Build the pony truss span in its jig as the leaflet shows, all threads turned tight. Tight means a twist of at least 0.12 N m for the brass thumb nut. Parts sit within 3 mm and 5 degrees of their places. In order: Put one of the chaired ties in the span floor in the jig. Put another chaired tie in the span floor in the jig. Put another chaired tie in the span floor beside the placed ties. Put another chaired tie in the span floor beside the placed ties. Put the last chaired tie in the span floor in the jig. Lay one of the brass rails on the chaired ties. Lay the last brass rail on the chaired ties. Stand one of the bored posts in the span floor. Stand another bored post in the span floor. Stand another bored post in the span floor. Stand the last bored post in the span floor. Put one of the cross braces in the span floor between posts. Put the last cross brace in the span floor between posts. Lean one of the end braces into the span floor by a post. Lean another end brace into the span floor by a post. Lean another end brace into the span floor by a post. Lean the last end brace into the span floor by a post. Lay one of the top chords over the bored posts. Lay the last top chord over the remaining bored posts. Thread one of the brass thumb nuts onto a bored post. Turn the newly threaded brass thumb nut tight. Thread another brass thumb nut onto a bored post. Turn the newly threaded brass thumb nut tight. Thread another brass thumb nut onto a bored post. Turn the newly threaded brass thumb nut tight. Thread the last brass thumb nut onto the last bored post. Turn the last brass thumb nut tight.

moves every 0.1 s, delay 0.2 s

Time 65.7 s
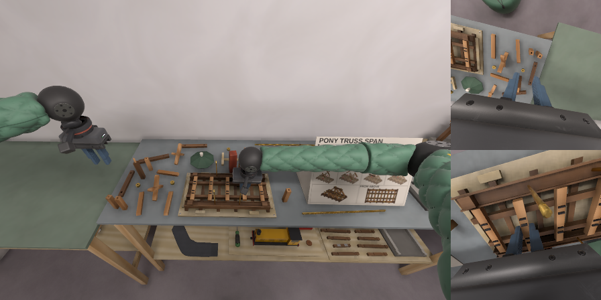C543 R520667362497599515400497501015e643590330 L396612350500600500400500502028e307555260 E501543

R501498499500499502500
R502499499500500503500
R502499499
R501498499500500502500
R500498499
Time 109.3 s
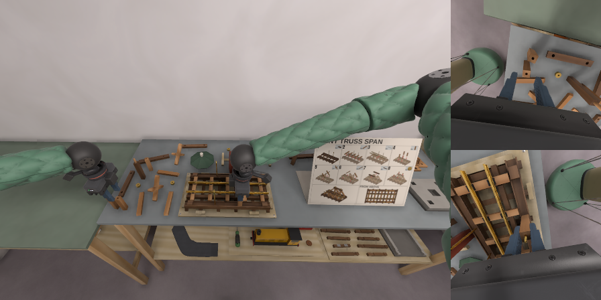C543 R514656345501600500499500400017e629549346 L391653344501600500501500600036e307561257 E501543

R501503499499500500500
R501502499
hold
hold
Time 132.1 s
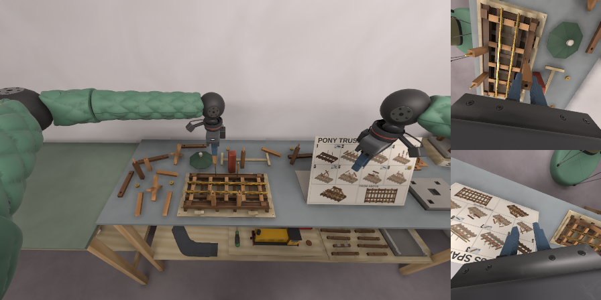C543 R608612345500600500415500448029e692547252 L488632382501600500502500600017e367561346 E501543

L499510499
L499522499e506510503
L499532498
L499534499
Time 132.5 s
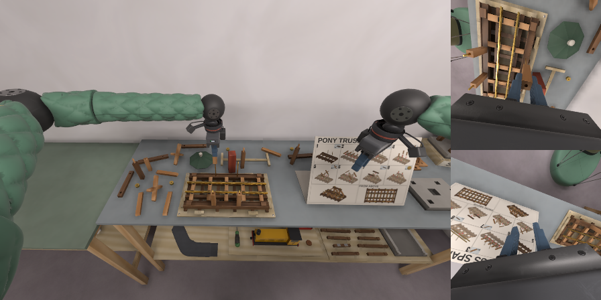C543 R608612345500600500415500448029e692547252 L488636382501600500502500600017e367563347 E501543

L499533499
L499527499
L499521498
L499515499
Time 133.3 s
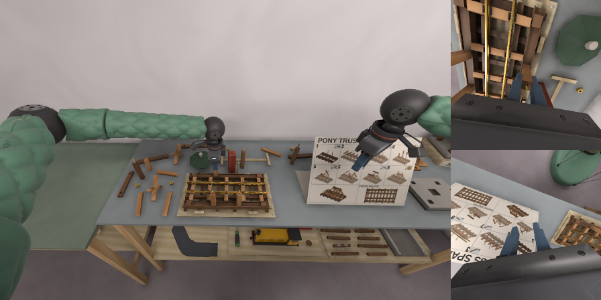C543 R608612345500600500415500448029e692547252 L488655382500600501501499600017e369573346 E501543

L498500498498500500500
L499501497497500500500
L499502498499500500500
L499503499501500500500e505501503
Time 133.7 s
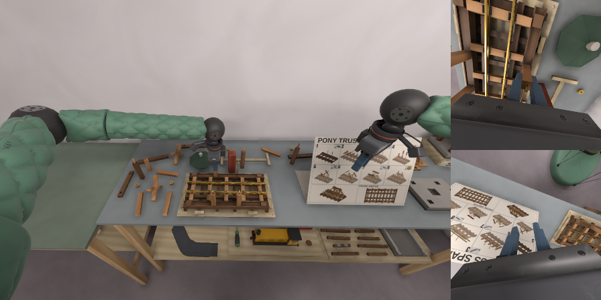C543 R608612345500600500415500448029e692547252 L488656382500600499501501600017e369573346 E501543

hold
hold
hold
hold
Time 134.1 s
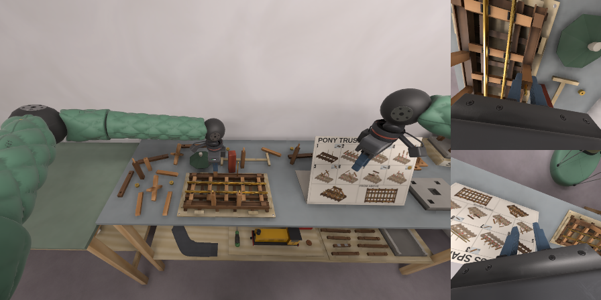C543 R608612345500600500415500448029e692547252 L488657382500600500501500600017e369573347 E501543

L499499499501500500513
hold
hold
hold
hold
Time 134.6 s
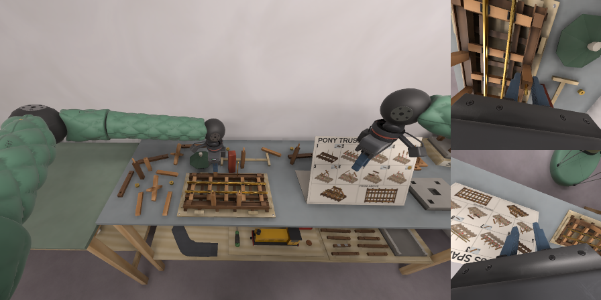C543 R608612345500600500415500448029e692547252 L488657382500600501501499600030e369573347 E501543

hold
L499495499
L499488499
L499476499
L498464499
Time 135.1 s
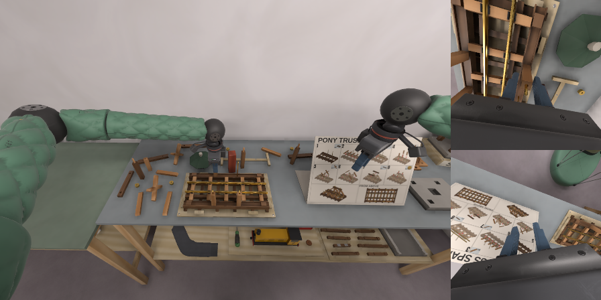C543 R608612345500600500415500448029e692547252 L488656382500600501501499600030e369572347 E501543

L489459501500499500506e493481498
L473464504499497501500e484480492
L457471508500495502500e475482485
L449482509500494503500e471488481
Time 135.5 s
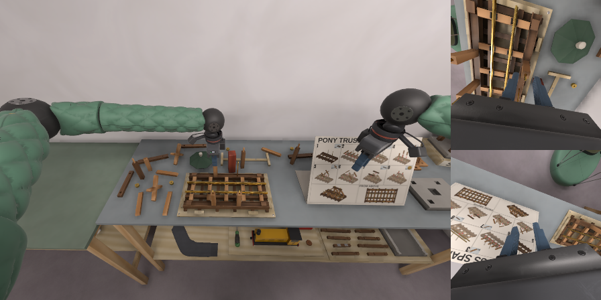C543 R608612345500600500415500448029e692547252 L485642383500600501500499600030e363564344 E501543

L444488510500494503500
L444493509499494503500
L443494510499493503500
L442497510500493503500e475497477
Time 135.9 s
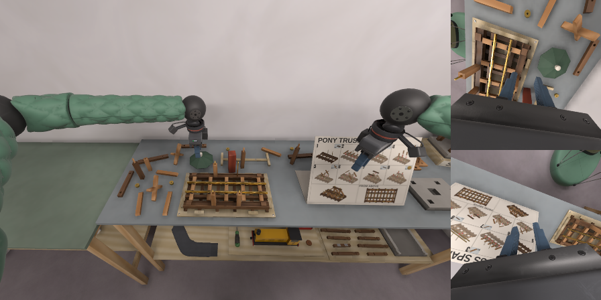C543 R608612345500600500415500447029e693547252 L464635387496600500492500600036e350560334 E501543

L442500510500493503500e476496477
L443502510500493503500e480499479
L442505510499493503500e482502480
L442507510499494503500e483500481
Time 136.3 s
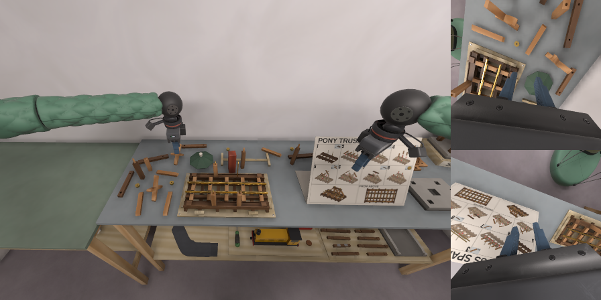C543 R608612345500600500415500448029e693547252 L440635392492600499482500598036e338558322 E501543

Re499501507 L442511510499494503500e484502482
L446513510500494503500e488504485
L451518509500494503500
L457528506500494503500
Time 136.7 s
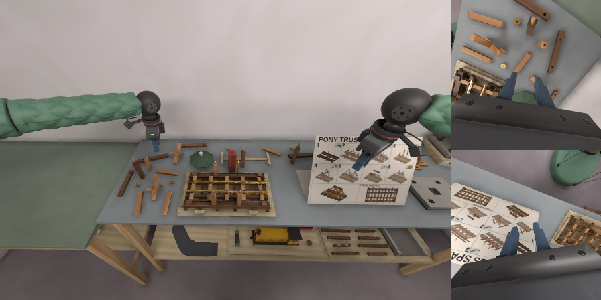C543 R608611345500600500415500448029e693546252 L416638396489599496473500596036e330558313 E501543

L470526504
L485522501500499501500
L497514500
L500507499
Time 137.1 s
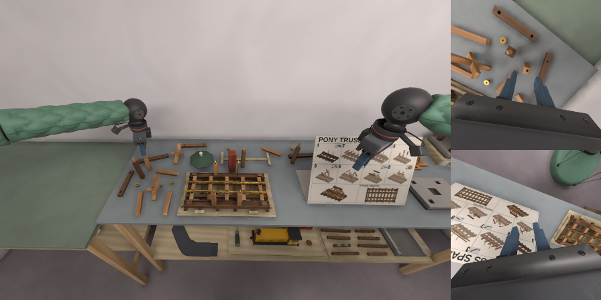C543 R609611346500600500415500448029e693547252 L401649399486599495466500594036e328561309 E501543

L501501499
hold
hold
hold
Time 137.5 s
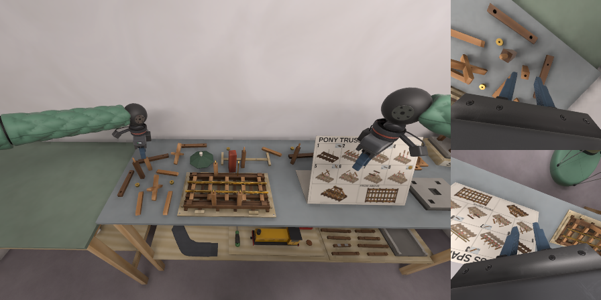C543 R608611345500600500415500448029e693547252 L401652399486599495466500594036e328562310 E501543

L500506499
L501514499
L501523499e508510509
L500528499e508510509
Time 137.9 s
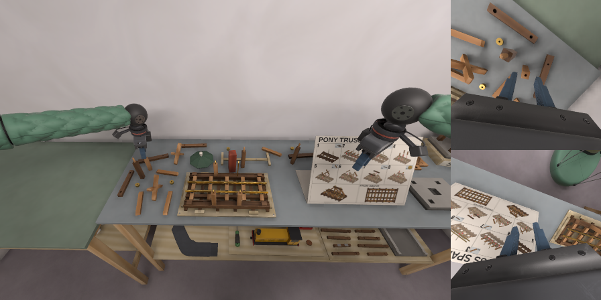C543 R609611346500600500415500448029e693547252 L401654399486599495466500594036e329564310 E501543

L499522499e507508508
L499515498
L500503500
L500500499
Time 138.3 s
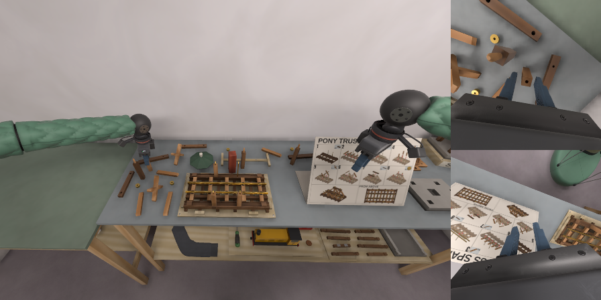C543 R609612345500600499415500448029e693547252 L401665399485599495466500594036e330567312 E501543

hold
L500499499500500499464
L499499499
L499499499500500500500
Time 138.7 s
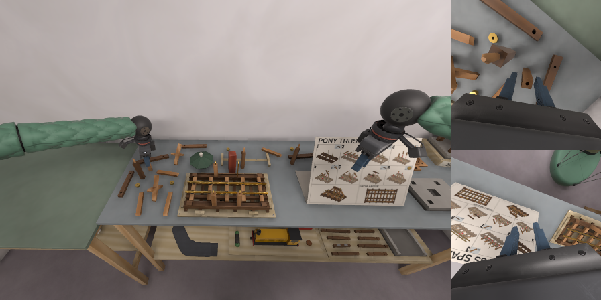C543 R608612345500600500415500448029e693547252 L401666399486599495466500594033e330568312 E501543

L499499499
hold
hold
L499494499
L500487499
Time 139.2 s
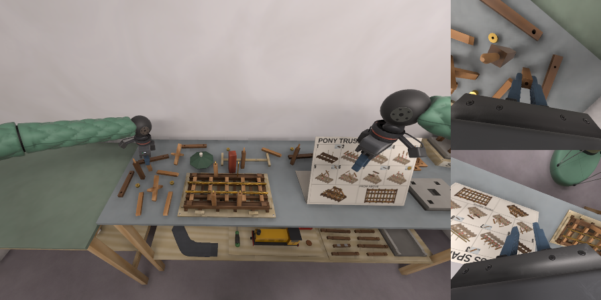C543 R608612345500600500415500448029e693547252 L401666399486599495466500594017e330568312 E501543

L504474498
L509464497500501500500
L518457496500502500500e505486508
L527456495500502500500e508485512
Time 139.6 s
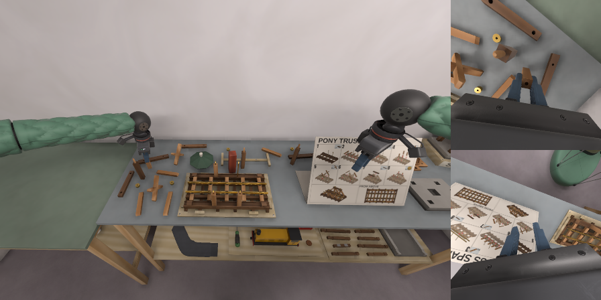C543 R609612345500600500415500448029e693547252 L403656399486599495467500594017e330565311 E501543

L535459494500503500500e513488518
L539465492499504500500e516491521
L544467492499504500500e519491524
L544469493500504500500e521491525
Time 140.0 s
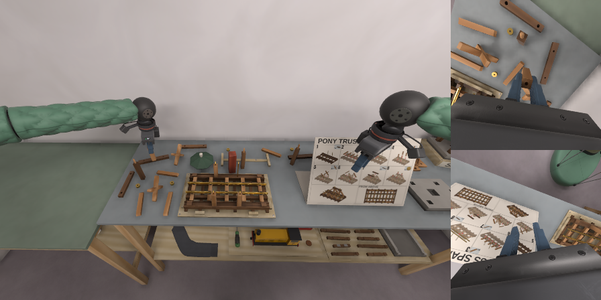C543 R608612346500600499415500448029e693547252 L417640397486599496471500596017e333559316 E501543

L546473491500504500500e525492528
L547474491500504499500e526493528
L547477491500504499500e528495528
L548479491500505500500e530495529
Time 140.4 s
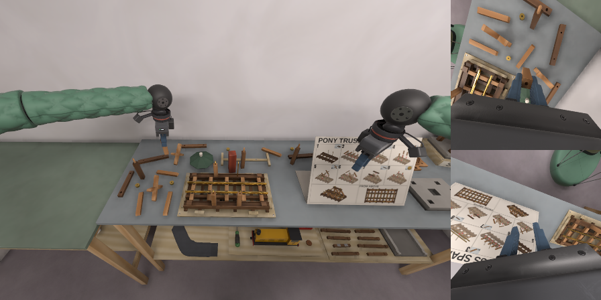C543 R608612345500600499415500448029e693547252 L437628394485599497477500597017e341554325 E501543

L548481492500505500500e534494530
L549482492500505500500e534493529
L551484491500504499500e537496529
L551483491500504499500e538494528
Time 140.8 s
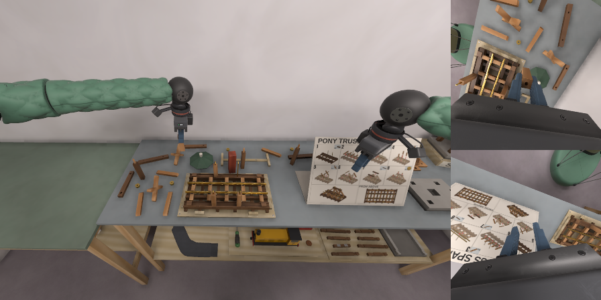C543 R608612345500600499415500448029e693547252 L458620391485599498484500599017e353551336 E501543

L550488490500505500500
L552488490500505500500
L551492490500505500500
L552494490500505499500e547501525
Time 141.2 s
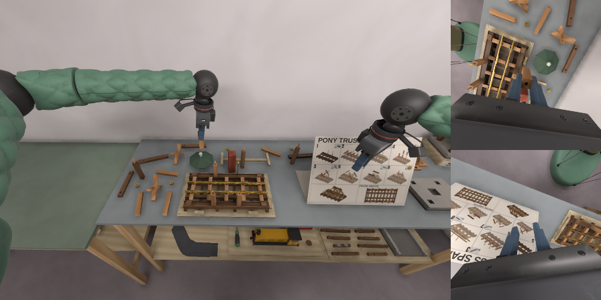C543 R608612345500600500415500448029e692547252 L479615387485599499490500600017e368548347 E501543

L552498491500505499500e550501524
L551502491500505499500e551502522
L546512491500504500500
L538519492501503500500
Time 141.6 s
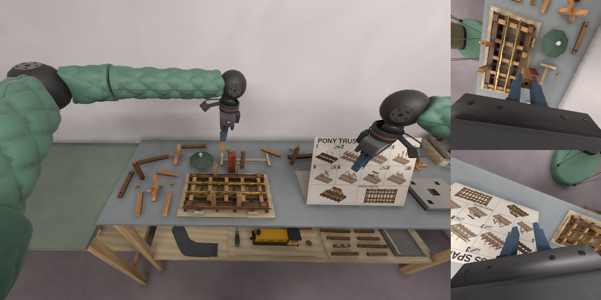C543 R608613345500600500415500448029e692547252 L501615384485599499498500600017e386549356 E501543

L522519495501502499500
L508516498500501499500
L499508499
hold
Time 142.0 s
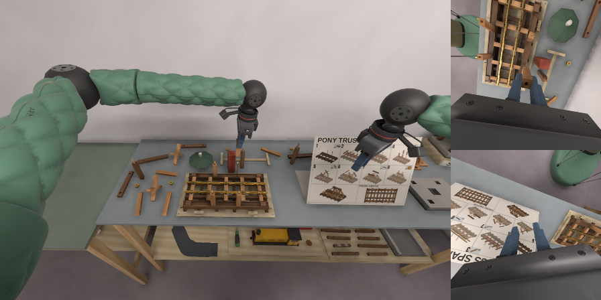C543 R607612345500600500415500448029e691546252 L512622382485599500501500600017e396553360 E501543

hold
hold
hold
hold
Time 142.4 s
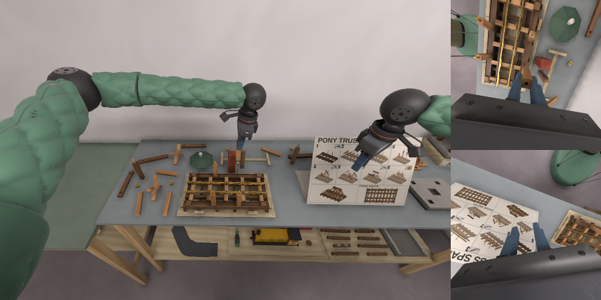C543 R608612345500600500415500447029e692546252 L513623382485599500501500600017e397553360 E501543

L499505498
L499511498
L499512498
L499510499
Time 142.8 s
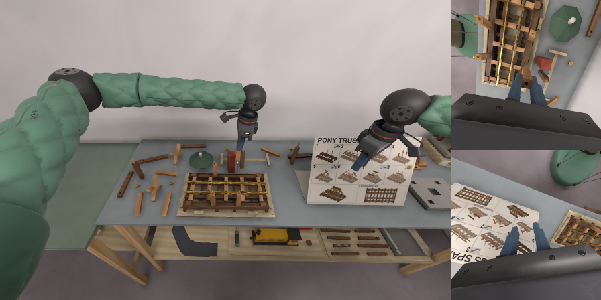C543 R607612345500600500415500448029e692546252 L513625382485599500501500600017e397555360 E501543

L499506499
L499503498
L499501498
hold
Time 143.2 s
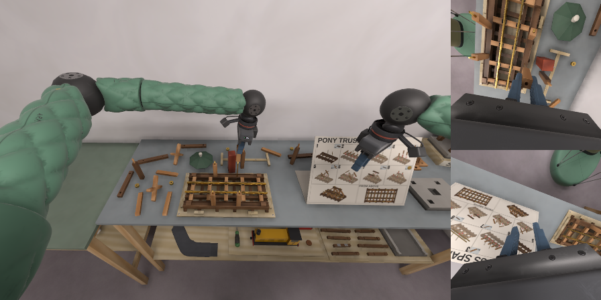C543 R608612345500600500415500448029e692546252 L513629382485599500501500600017e397557360 E501543

L499499499
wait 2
L499499499
hold
L498501499
L498502499
L499503499
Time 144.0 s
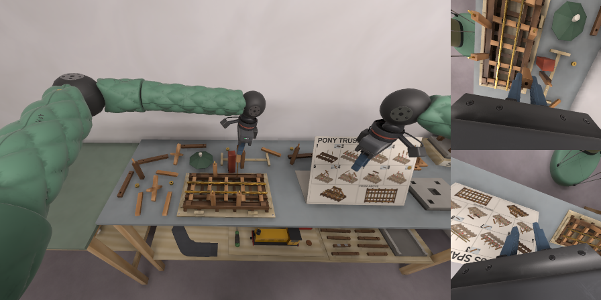C543 R607612345500600500415500448029e692546252 L513630382485599500501500600017e397557360 E501543

L499502499
L499501499
hold
hold
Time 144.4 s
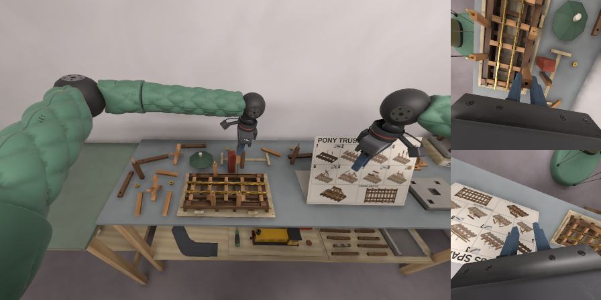C543 R607612345500600500415500448029e692546252 L513631382485599500501500600017e397558360 E501543

hold
L499510499e507504502
L499522499e508511502
L499531499
L499534499
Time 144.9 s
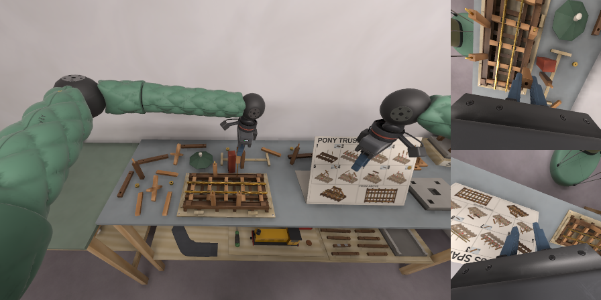C543 R607612345500600500415500448029e692546252 L513634382485599500501500600017e398559361 E501543

L499532499
L499528499
L499521498
L499514499
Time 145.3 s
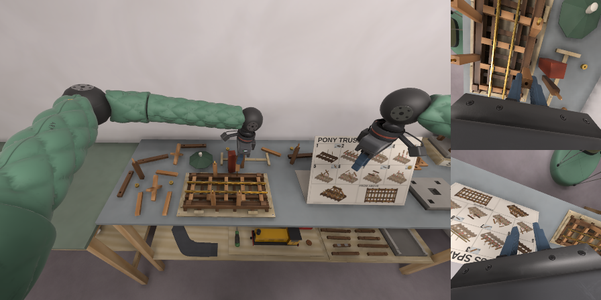C543 R607612345500600500415500448029e692546252 L513648382485599500501500600017e399568360 E501543

L499510499501500500500
L499506500502500500500
L499502499
L499500499499500500500
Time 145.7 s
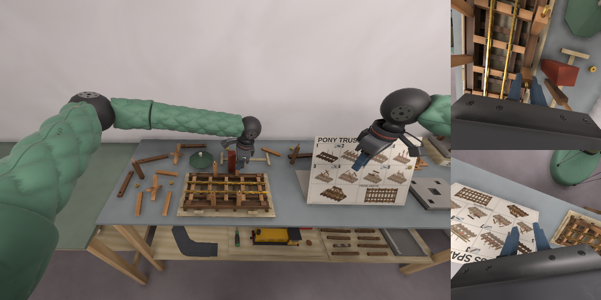C543 R607612345500600500415500448029e692546252 L513655382485599501501499600017e399570360 E501543

L499500498498500500500
L499501498497500500500
L499503498499500500500e505502501
L499503499501500500500
